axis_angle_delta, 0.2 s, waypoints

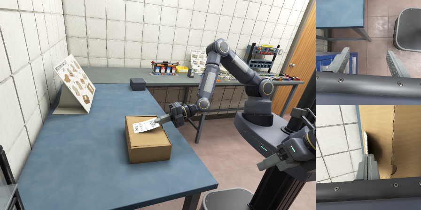R 665 -95 110, 94 2 -34, -34 -1 -94, 0. L 418 286 182, 17 -42 -89, -98 -3 -17, 72. Base. Camera 859 569 516, -24 -87 -42, -97 22 10

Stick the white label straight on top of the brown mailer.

right position: -0.2 0.0 -1.1; rotation: 0.39 -0.50 -0.78 0.1
left position: 0.0 0.0 0.0; rotation: 0.27 0.96 -0.04 0.1
base: 0.0 0.0 0.0
